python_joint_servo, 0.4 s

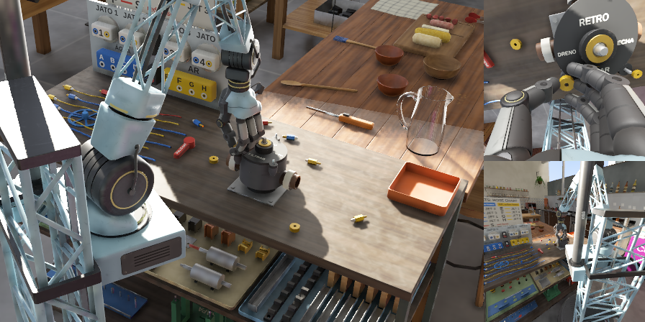R joints -11 22 21 126 -14 35 115, 507 242 973, 0 -1 -100, 29 -96 1, 21, tips 0 -19 175, 30 12 175, 0 25 179, -30 12 175. Torso joints 518. Base. Camera -321 -1158 2010, 43 71 -56, 87 -50 4
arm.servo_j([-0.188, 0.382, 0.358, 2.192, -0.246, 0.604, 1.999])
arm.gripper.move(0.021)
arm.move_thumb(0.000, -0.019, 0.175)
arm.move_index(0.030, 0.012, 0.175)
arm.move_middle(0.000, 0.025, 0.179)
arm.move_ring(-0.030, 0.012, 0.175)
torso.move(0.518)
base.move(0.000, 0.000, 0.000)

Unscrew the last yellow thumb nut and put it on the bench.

arm.servo_j([-0.013, 0.414, 0.560, 2.197, -0.381, 0.626, 1.312])
arm.gripper.move(0.007)
arm.move_thumb(0.000, -0.008, 0.171)
arm.move_index(0.030, 0.012, 0.176)
arm.move_middle(0.000, 0.012, 0.175)
torso.move(0.519)
